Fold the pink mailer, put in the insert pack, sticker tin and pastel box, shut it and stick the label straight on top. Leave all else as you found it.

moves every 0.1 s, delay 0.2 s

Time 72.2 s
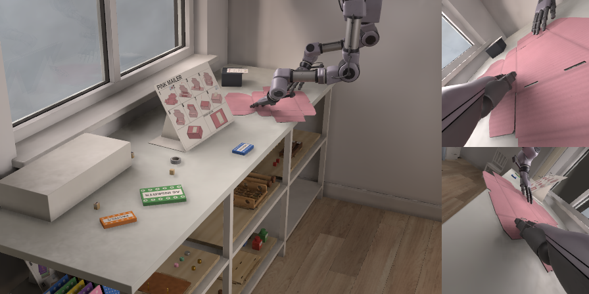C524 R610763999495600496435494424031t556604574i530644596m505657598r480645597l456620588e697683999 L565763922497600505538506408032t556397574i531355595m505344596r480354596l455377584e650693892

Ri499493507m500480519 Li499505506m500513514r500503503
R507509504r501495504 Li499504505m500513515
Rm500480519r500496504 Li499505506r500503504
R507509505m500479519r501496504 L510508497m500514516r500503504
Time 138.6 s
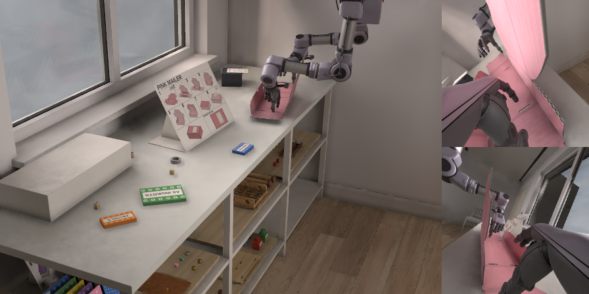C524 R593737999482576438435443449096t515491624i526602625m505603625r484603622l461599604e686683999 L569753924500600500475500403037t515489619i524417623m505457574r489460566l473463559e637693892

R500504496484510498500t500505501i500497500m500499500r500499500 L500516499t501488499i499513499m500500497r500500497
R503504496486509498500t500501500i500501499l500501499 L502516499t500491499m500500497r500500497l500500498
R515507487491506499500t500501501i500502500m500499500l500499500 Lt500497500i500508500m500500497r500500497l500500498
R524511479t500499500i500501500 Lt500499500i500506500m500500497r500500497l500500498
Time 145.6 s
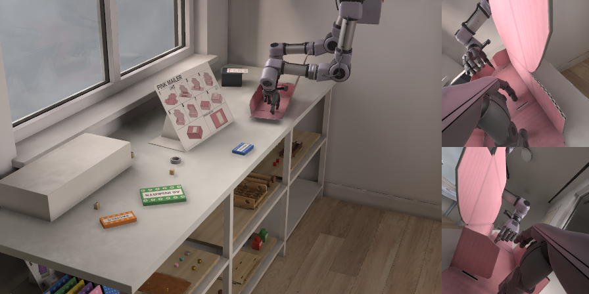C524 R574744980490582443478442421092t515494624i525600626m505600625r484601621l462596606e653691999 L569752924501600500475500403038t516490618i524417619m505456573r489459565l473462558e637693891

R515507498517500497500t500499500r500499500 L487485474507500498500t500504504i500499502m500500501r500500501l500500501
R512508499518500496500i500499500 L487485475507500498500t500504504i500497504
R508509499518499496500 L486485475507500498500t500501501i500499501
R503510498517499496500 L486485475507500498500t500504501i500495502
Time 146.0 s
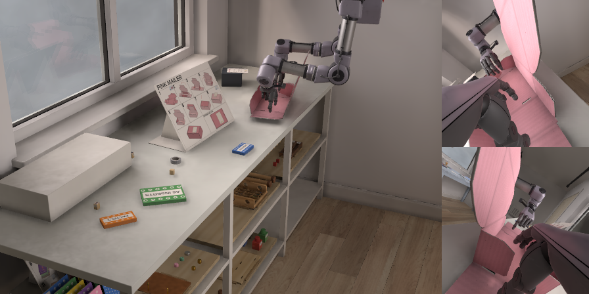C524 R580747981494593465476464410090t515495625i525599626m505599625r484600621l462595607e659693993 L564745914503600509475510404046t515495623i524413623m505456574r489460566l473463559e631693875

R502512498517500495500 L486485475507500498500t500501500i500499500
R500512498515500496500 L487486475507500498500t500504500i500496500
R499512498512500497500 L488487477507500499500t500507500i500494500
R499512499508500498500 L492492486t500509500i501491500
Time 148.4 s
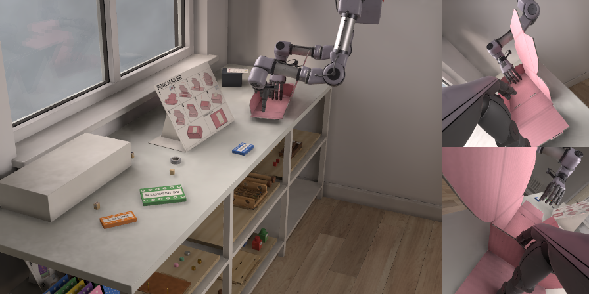C524 R581754981503600498475499403088t516495625i525595626m505601624r484600621l462596606e656692978 L556736900508596527481528406096t515512623i526395624m505394625r484394622l460398603e623687852

Rt499516502i500494501m500493502 L509504501511488491500t500499501m500501500l500501500
Rt500517502 L508504502511488491500
Rt500515502i500495501m500494502 L508504502510488491500i500499500m500501500r500501500l500501500
Rt500513502 L508503503510489491500m500501500l500502501
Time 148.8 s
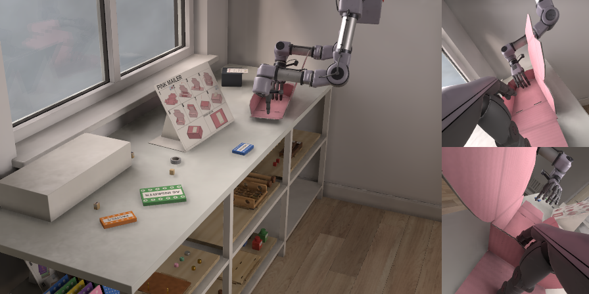C524 R581754981503600498475499403088t516495625i525595626m505601624r484600621l462596606e656692978 L560737902515588545503545411096t515511623i526398625m505395625r484395622l461400604e626685846

R502511499i500497500 L509504502511489491500t500499500i500499500m500501500r500502500l500500501
Rt499511501 L508504502511488491500i500501500m500501500r500501500
Rm500494501 L509504501511488490500t500499500m500502500r500501500
Rt499510501i500498500m500495501 L509504502511488491500m500501500l500501500
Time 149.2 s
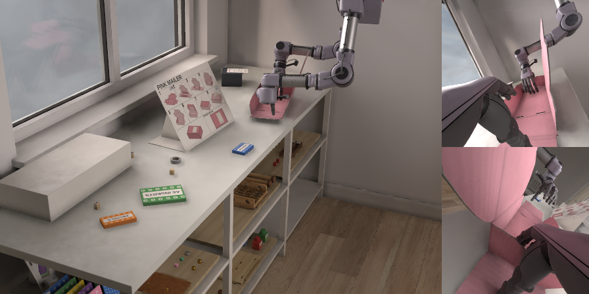C524 R581754981503600498475499403088t516495625i525594626m505601624r484600621l462596606e656692978 L563738904517579558521555419096t516510623i526398626m505396625r484397622l461400604e631684843

Rt499508501i500499500m500496501 L509504502511489491500t499498501i500496499r500501500
Rt499506501i500501500 L509504503510489491500t499494502i500497499m500501500l500501501
Rt499505501i500502500m500497502 L509504503510489491500t500499500i500496499
Rt499503501 L509505503511488491500t500499500r500501500
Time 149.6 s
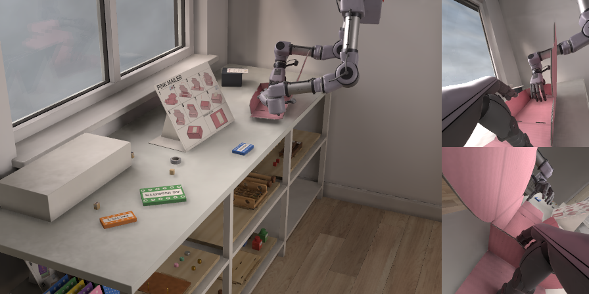C524 R581754981503600498475499403088t516494624i525594626m505601624r484600621l462596606e656692978 L566739905516567572540562433094t515507625i525399626m505397625r484398622l461401604e635684842

Ri500503500 L516506503508491493500t500492501i500504501m500503500
Rt499502500m500498501 L529509504504495496500t500502500i500502500m500501500
Rt499503501 L530512511
Rt499507501i500498500m500497501 L515513523t500505499
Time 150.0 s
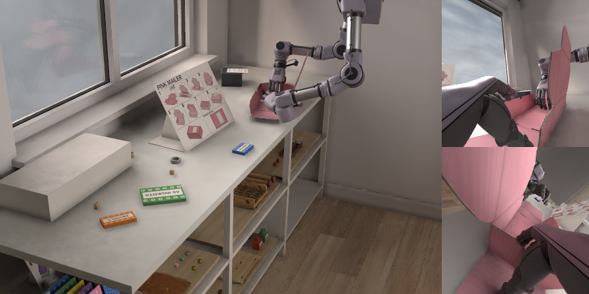C524 R581754981502600498475499403090t516494624i525597626m505600624r484600621l462596606e656692978 L575742908512557581555564446090t515505625i525401626m505400625r484399622l461401605e642684842

L495509528498501504500
Rt500509501i500498500 L481502521495501510500
Rt500507501 L478497513493503514500
Rt499505501i500499500m500497502 L484495512493508514500
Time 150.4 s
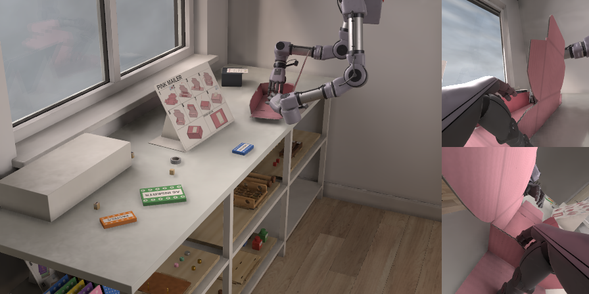C524 R581754981503600498475499403089t516494624i525597626m505600623r484600621l462596606e656692977 L572745917508561579549566443094t515508624i525399625m505399625r484399622l461401605e643688850

Rt499504501i500501500 L490494515493513513500
Rt499503501m500498502 L493494516494515512500
L496494517496515511500
R502510500500500499500t499502501 L499494518498516511500
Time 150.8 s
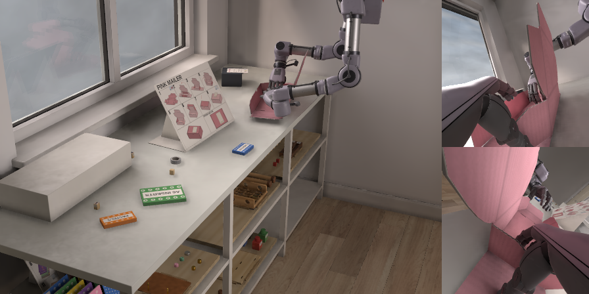C524 R581754981502600498475499403090t516494625i525597626m505600624r484600621l462596606e656692977 L569743922509569572528568432095t516509624i525399625m505399625r484399622l461401605e638690855

Rt499503501 L501495521500516510500t499498500
Rt499505501i500499500m500498502 L503496523501517509500
Rt499510502i500497501m500497502 L506497527501518505500t499497500
Rt500514502i500495501m500495502 L509499532500518499500
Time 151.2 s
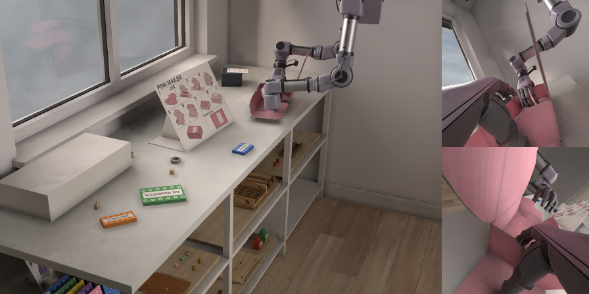C524 R581754981502600498475498403089t516494625i525597626m505600624r484600621l462596606e656692978 L569741931516571568499569428094t515509624i525399625m505399625r484399622l461401605e631692865

Ri500495501 L512501534500516492500
Rt500515502i500494501 L515503529500513486500t500498501
L518505520499509483500t500498501
Ri500496500 L521508514498506483500
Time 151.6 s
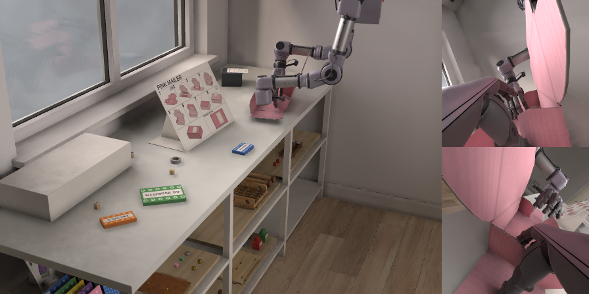C524 R581754981502600498476499403088t516495625i525595626m505601624r484600621l462596606e656692978 L574741943535568564492570429094t514508624i525399625m505399625r484399622l461401605e623692879

Rt499513501 L514505506498503491500t501498501
Rt499512501 L497499495500498503500
Rt499510501i500498500m500495501 L484495485501494512500
Rt499507501i500500501 L480494479501492515500t501500500
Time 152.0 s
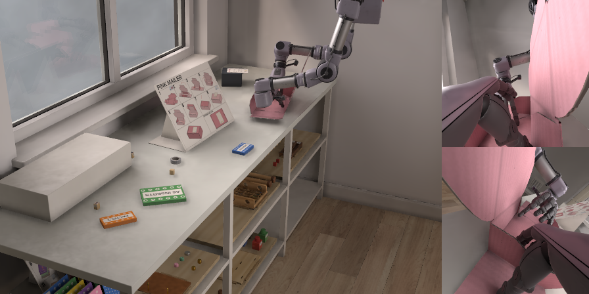C524 R581754981503600498476499403087t516496625i525594626m505601624r484600621l462596606e655692977 L579742946545564561497570429092t514506625i525399625m505399625r484399622l461401605e622692883

Rt499506501i500502500m500496501 L483495475501491514500
Rt499504501i500503500m500497501 L486497468501488512500t501501499
Rt499502500 L483499464500492510500t500502499
Ri500504499 L473499465499501508500
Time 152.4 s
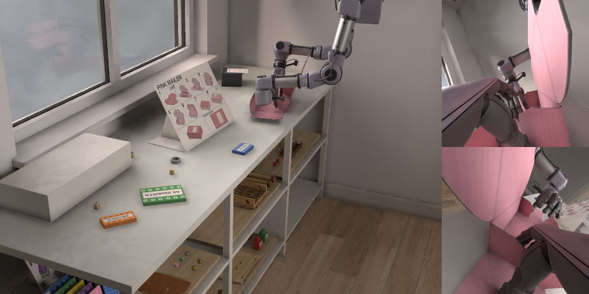C524 R581754981503600498475499403087t516495625i525594627m505601624r484600621l462596606e655692978 L570741936524571567493570429092t515506625i525399625m505399625r484399622l461401605e626692872

R502511499t499502500 L461498470500505507500
Rt500501500 L457497476500502507500
L458498481500498508500
Rm500499502 L456497485500496509500
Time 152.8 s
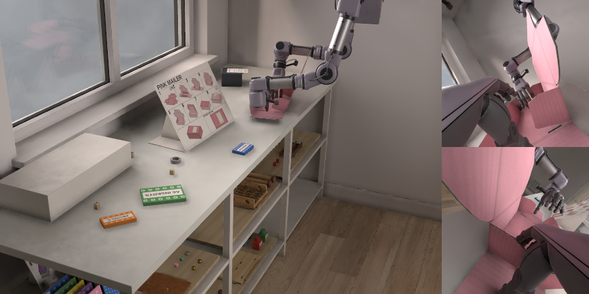C524 R581754981503600498475499403090t516493624i525597626m505600624r484600621l462596606e655692978 L557740923517573566484568429093t515507624i525399625m505399625r484399622l461401605e613688866

Ri500501500 L457501494500496507500
Rt499502501 L462507509
L476511522500499501500
L499512527
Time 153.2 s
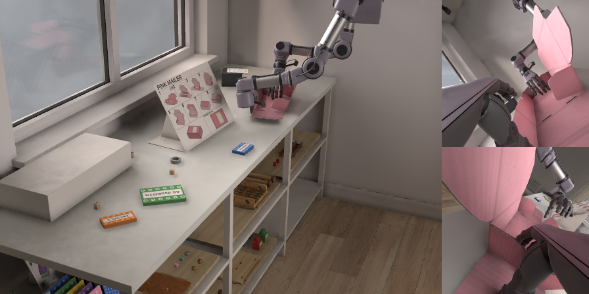C524 R581754981502600498475499403091t516493624i525598626m505599624r484600621l462596606e655692977 L539741921507574567481567428093t515508624i525399625m505399625r484399622l461401605e596681869

L518512518
L526506506
Rt499503500i500499500 L529500498499501499500
Rt499505500i500498500m500498501 L531496500499503496500
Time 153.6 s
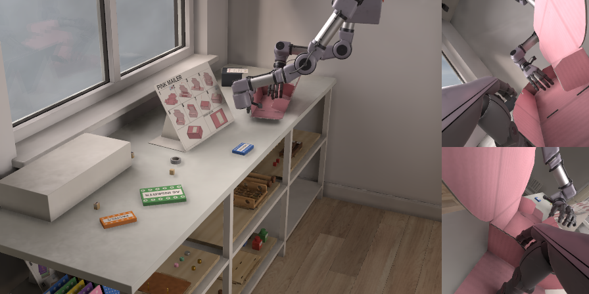C524 R581754981502600498475499403090t516494625i525598626m505600624r484600621l462596606e655692977 L542744929507574567481567428094t515508624i525399625m505399625r484399622l461401605e599683873

Rt499505501 L532494509499505493500
Rt499504501 L530494520498505491500t501500501
Rt499503501i500501500 L525496530498504492500
Rm500499502 L519498537t502498501
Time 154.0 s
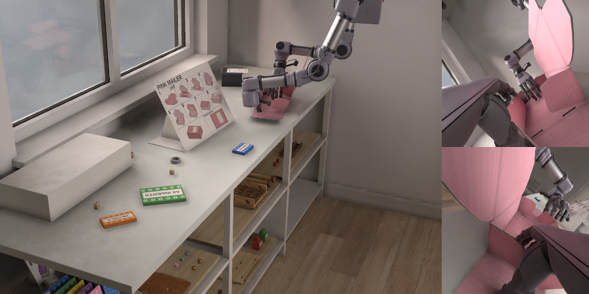C524 R581754981502600498475499403090t516493624i525596626m505600623r484600621l462596606e655692977 L555742932516575565482567428095t514509624i525399625m505399625r484399622l461401605e611688873

L509501539501500501500t502497501
Rt499502500 L500503537502497506500
L492504531502495508500t500497501
L487505524502494507500t500497501
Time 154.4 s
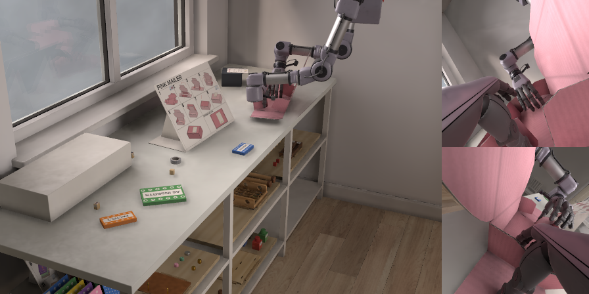C524 R581754981502600498475499403090t516494624i525598626m505600624r484600621l462596606e655692977 L559742947516574565482567428095t516509624i525399625m505399625r484399622l461401605e615690884

L493502506501497503500
L508496482499503495500
L514495460498506491500t499499500
L505496451498505492500
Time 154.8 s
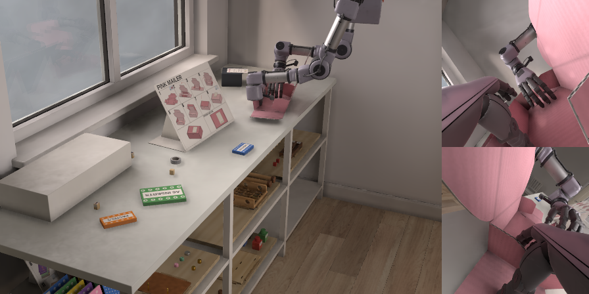C524 R581754981502600498475499403090t516494624i525598626m505600624r484600621l462596606e656692977 L557743950512574566482567428092t516506625i525399625m505399625r484399622l461401605e615690885

Ri500501500 L497498459499503495500t499502499
L497500477
hold
hold
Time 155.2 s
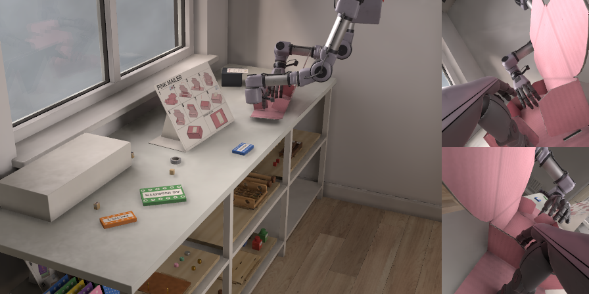C524 R581754981502600498475499403091t516493624i525598626m505599624r484600621l462596606e656692978 L558742935521574564484567427093t515507624i525399625m505399625r484399622l461401605e613689875

hold
hold
hold
L502495483498500502500
L504490466495499504500
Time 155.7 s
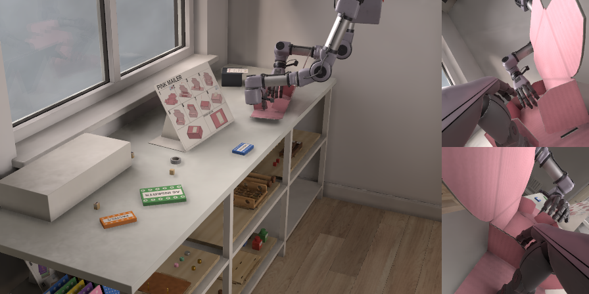C524 R581754981502600498475499403091t516493624i525599626m505600624r484600621l462596606e656692977 L558742935521574564484567428093t515507624i525399625m505399625r484399622l461401605e612689875

L506488455494499505500
L504490457494499505500t500499500i500501500m500501500r500501500l500501500
L499494457494500504500
L496499457493500503500t500498500i500502500m500502500l500499500
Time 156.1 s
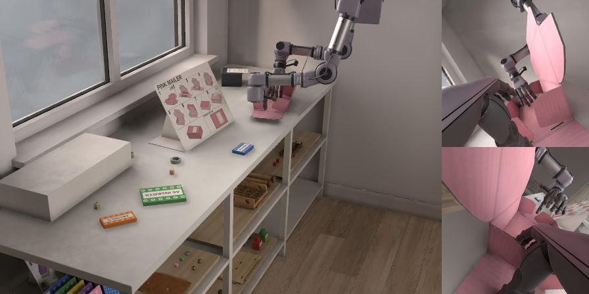C524 R581754981502600498475499403091t516493624i525599626m505600624r484600621l462596606e655692977 L560738920516580558481560423093t515507624i525400625m505399625r484399622l461402605e619689862

L492503457493500502500i500501500m500501500r500502500l501502501
L492506460493500502500i500501500m500501500r500501500l500502501
L493512472495500501500m500501500r500502500
L497518487t500499500i500501500m500502500
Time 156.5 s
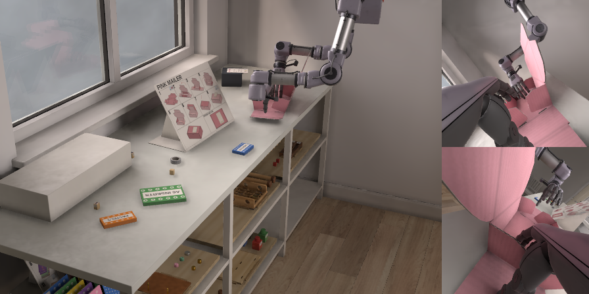C524 R581754981502600498475499403091t516493624i525599626m505600624r484600621l462596606e656692977 L557738904513585551479553418089t515505624i525401625m505401625r484400622l461403606e618685851

L499521496i500501500r500502500l500501501
L500520497t500498500i500501500
L502515503i500501500r500501500
L503509510i500501500m500501500r500501500l500499499
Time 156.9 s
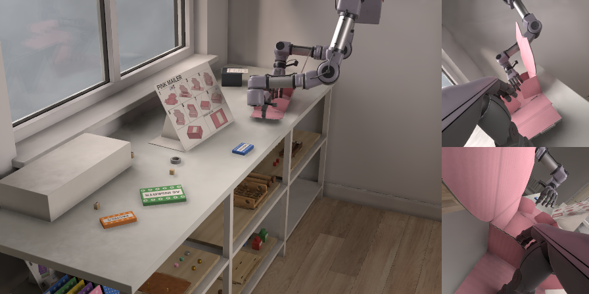C524 R581754981502600498475499403091t516493624i525599626m505600624r484600621l462596606e656692977 L556745898512586549479550416087t516504624i525403625m505403625r485402622l462404606e615685852

L504504514i500501500r500501500l500501500
L505501515t499499500i500501500m500502500r500501500l500499500
L505494513r500501500l500501501
L504486511502500500500t500498500i500501500r500501500l500502501
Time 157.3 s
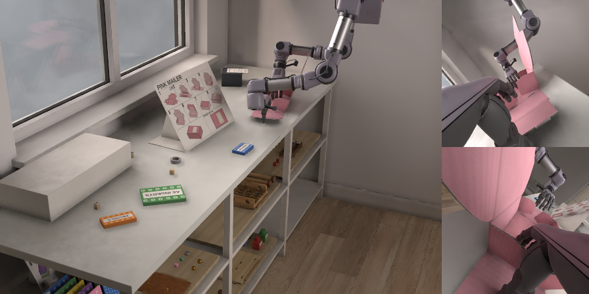C524 R581754981502600498475499403091t516493624i525599626m505599624r484600621l462596606e656692978 L557748902512587548479550416085t515503624i525404626m505403625r485403622l462405606e616686856

L503479509i500501500m500501500r500502500
L503477510502500499500i500501500m500502500l500499500
L504475514503500499500t500495501i500501500m500501500r500504500l500502501
L505475517503500499500t500487501i500505500m500502500r500505500l501505502
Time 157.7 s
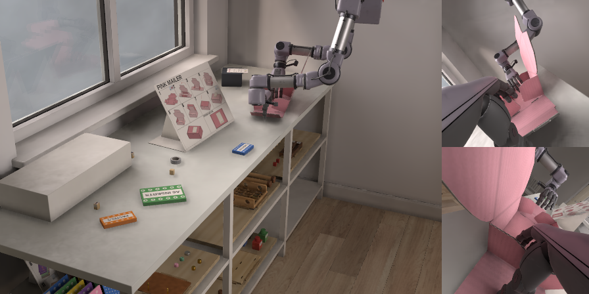C524 R581754981502600498475499403091t516493624i525599626m505600624r484600621l462596606e656692978 L558742906512586549479551416083t515503624i525405626m505405625r485405622l462406607e619687855

L507474523504500499500t501474500i499512501m500506500
L508473528504500499500t501471499i499513501m500507500
L510473536504500498500t502471496i499513500m500507499r500501500
L511476540504500498500t500513500i500497499m500502500r500503500l500502500
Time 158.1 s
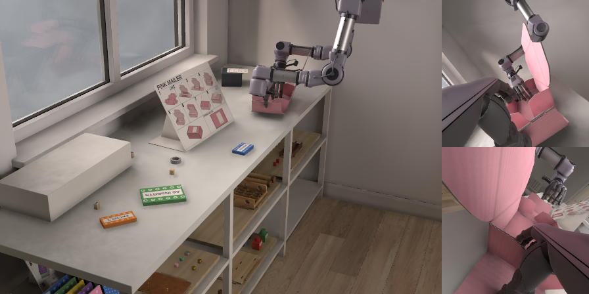C524 R581754981502600498475499403091t516493624i525599626m505599624r484600621l462596606e656692978 L560731914513584553479554419060t515487625i524414626m505410625r485410622l463410609e623688856

L512482545504500499500t500524500
L512490545504500499500t499519500i500500499m500507500r501510500l502509500
L512501545504500499500t499510499i500502500m500504500r500505500l501504500
L512510542503500499500i500501500m500501500r500500499l500501500
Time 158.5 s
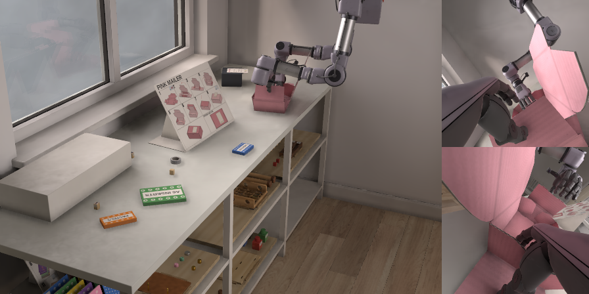C524 R581754981502600498475499403091t516493624i525599626m505600624r484600621l462596606e656692977 L565722933515581557480559422064t515494624i524416625m505415625r486415622l464415609e628692869

L509521533t500497500i500499500m500499500r500499500l500499500
L507527524501500500500t501486501i500504500m500502500
L504520513t501474499i499511499m500506499
L503511505t502467495i499516498m500509499
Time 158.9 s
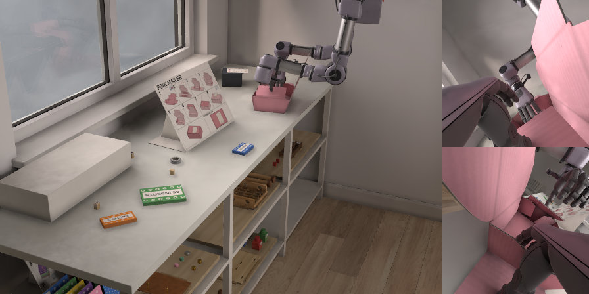C524 R581754981502600498475499403091t516493624i525599626m505600624r484600621l462596606e656692978 L568727947515579559481561423063t515495624i524417625m505417625r486416621l464417609e630693884

Lt499510500i500495500m500497500
L500499497t499517502i501494501m500499501r500505500l501504500
L496487483497500501500t498527503i501490501m500495501r500501500l500501500
L492476466494500501500t498516501i500499500m500502500r500503500l501503500
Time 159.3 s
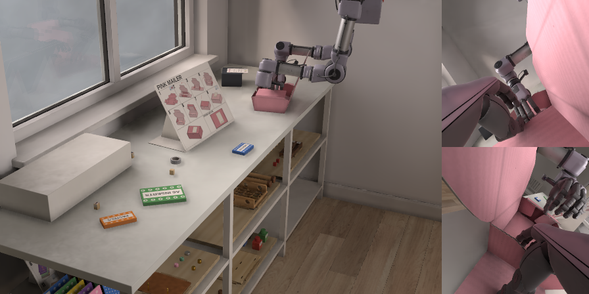C524 R581754981502600498475499403091t516493624i525599626m505600624r484600621l462596606e656692977 L569730949515579560481562424042t516478623i523422625m505420625r486418622l465418609e630693885

L489471455493500502500t499514500i500499500m500499500r500499500l500499500
L489475453494500501500
L488483450496500501500t500497500m500499500l500499500
L487493448t501492500
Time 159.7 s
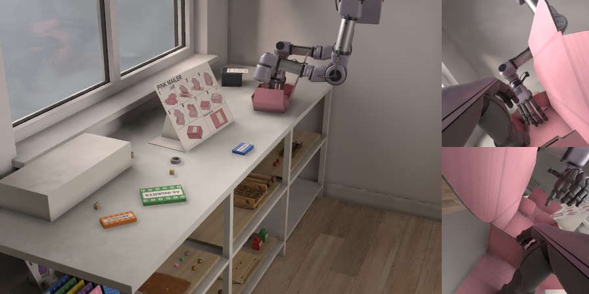C524 R581754981502600498475499403091t516493624i525599626m505600624r484600621l462596606e655692977 L565721936513583554480555419060t514495625i523420625m505420625r486419622l465419609e628692871

L487501446t501492500
L487506447t500495500r500501500
L488516451
L489523456
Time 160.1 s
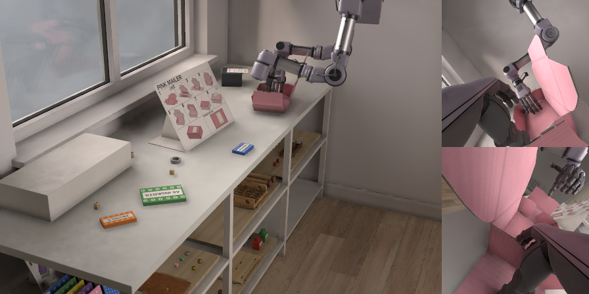C524 R581754981502600498475499403091t516493624i525599626m505600624r484600621l462596606e656692978 L560719915513585551479553418054t515488624i523420625m505419625r486419622l465419609e623686849

L494518472
hold
hold
hold
